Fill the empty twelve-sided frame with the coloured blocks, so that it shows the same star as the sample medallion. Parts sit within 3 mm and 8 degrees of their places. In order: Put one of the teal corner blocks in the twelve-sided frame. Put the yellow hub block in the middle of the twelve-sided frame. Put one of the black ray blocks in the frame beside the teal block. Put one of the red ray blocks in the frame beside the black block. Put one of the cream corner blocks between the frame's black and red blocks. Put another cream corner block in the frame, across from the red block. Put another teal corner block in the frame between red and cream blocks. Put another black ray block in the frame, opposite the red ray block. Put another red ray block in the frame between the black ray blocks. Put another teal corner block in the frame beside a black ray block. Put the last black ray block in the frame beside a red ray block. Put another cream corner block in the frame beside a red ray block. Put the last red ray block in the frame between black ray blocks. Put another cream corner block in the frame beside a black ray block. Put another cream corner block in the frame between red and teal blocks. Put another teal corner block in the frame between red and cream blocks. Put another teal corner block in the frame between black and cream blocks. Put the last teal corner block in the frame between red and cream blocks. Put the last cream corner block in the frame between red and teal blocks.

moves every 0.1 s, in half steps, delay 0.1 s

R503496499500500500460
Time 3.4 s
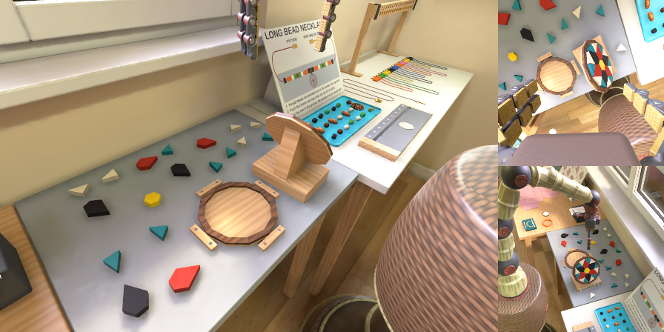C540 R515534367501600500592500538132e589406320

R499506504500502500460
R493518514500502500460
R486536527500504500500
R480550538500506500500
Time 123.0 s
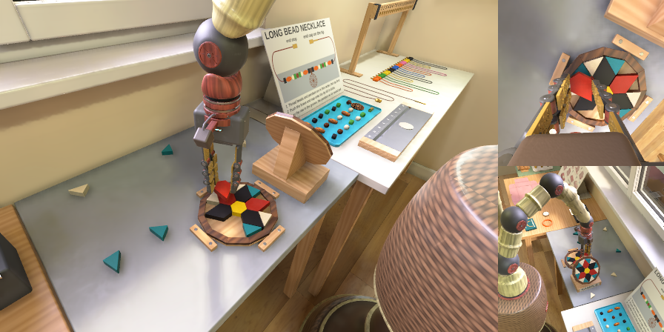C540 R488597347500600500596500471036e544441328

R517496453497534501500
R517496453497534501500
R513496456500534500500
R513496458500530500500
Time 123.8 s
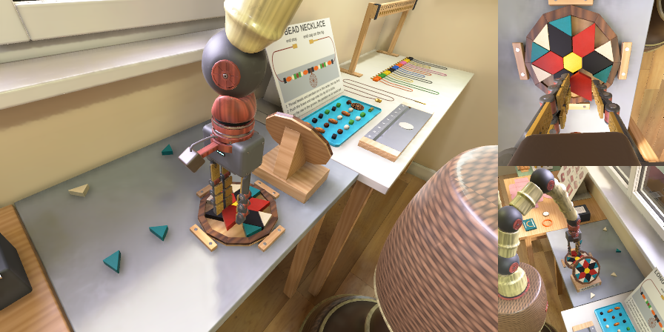C540 R493597330500600500574500432036e546437319

R504496495
hold
hold
R500506500499502502500
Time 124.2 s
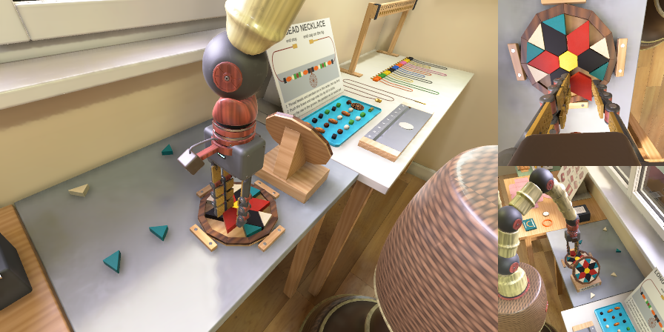C540 R494597329500600500572500430036e546437318

R500514500
R502514501500502500500
R504506501
R507502505
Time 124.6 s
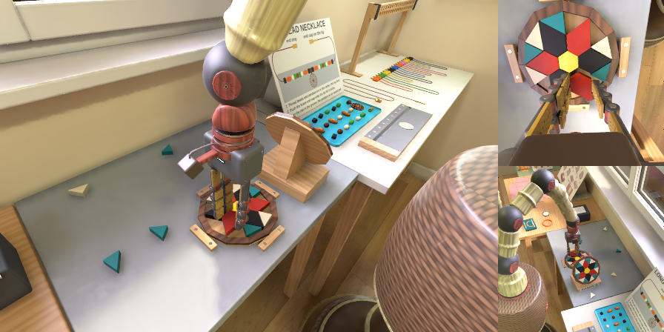C540 R493600329500600500571500429036e545439319

R508502507502498501500
R507502505
R504502501
hold
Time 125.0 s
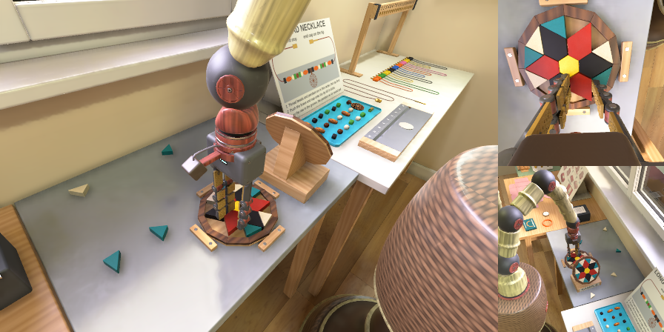C540 R494601330500600500571500430036e545439319

hold
hold
hold
R503496499500500500505
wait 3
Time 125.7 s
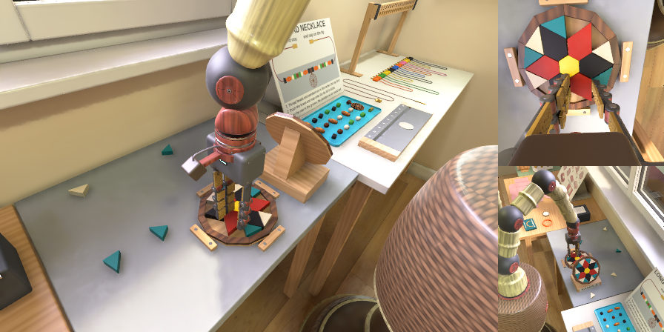C540 R494601330500600500571500430036e544440319

hold
hold
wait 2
R503486499
R501474503
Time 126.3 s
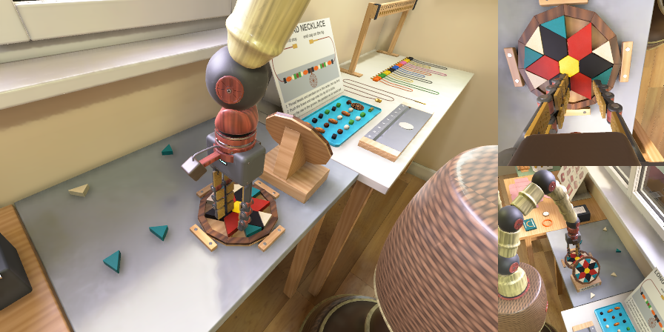C540 R494601330500600500571500430042e544440319

R502468520
R504470542500498500500
R503478569500496500500
R502488590500494500500
